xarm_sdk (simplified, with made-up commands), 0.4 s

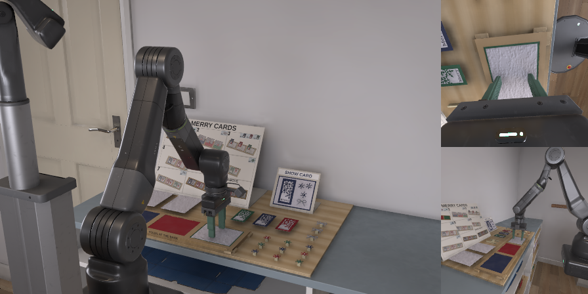R 496 -42 39, 0 0 -100, -100 0 0, 57. Base. Camera -761 -711 756, 85 44 -30, 46 -89 -2
arm.set_servo_cartesian([496.0, -42.4, 39.5, -179.9, 0.0, -90.2])
arm.set_gripper_position(443)
base.move(0.0, 0.0, 0.0)

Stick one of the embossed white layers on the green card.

arm.set_servo_cartesian([495.7, -43.1, 37.7, -179.8, -0.1, -90.4])
arm.set_gripper_position(341)
base.move(0.0, 0.2, 0.0)
